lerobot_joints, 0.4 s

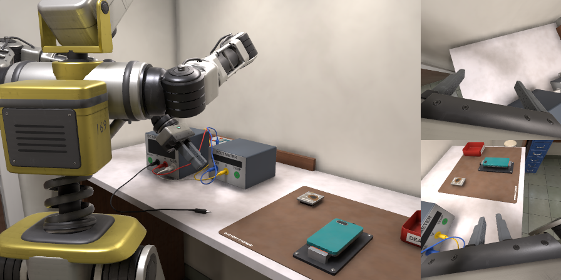R joints 109 24 -124 136 -68 99 27, 200 -232 127, -26 -69 -67, -96 28 9, 23. L joints 106 29 -106 107 -109 83 101, 501 124 170, 46 19 -87, 37 -93 0, 110. Torso joints 383. Base. Camera -692 -365 435, 96 11 -26, 11 -99 0
{"right_j1.pos": 108.5, "right_j2.pos": 23.8, "right_j3.pos": -124.1, "right_j4.pos": 136.4, "right_j5.pos": -68.4, "right_j6.pos": 98.8, "right_j7.pos": 27.4, "right_grip.pos": 21, "left_j1.pos": 105.8, "left_j2.pos": 29.5, "left_j3.pos": -106.0, "left_j4.pos": 107.0, "left_j5.pos": -109.0, "left_j6.pos": 83.4, "left_j7.pos": 101.1, "left_grip.pos": 100, "t1.pos": 382.7, "forward.pos": 0.0, "left.pos": 0.0, "turn_left.pos": 0.0}

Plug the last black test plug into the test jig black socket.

{"right_j1.pos": 95.5, "right_j2.pos": 14.1, "right_j3.pos": -132.2, "right_j4.pos": 134.4, "right_j5.pos": -77.0, "right_j6.pos": 93.5, "right_j7.pos": 38.9, "right_grip.pos": 21, "left_j1.pos": 105.8, "left_j2.pos": 29.4, "left_j3.pos": -106.1, "left_j4.pos": 107.1, "left_j5.pos": -109.1, "left_j6.pos": 83.3, "left_j7.pos": 101.2, "left_grip.pos": 100, "t1.pos": 382.8, "forward.pos": 0.0, "left.pos": 0.1, "turn_left.pos": 0.0}
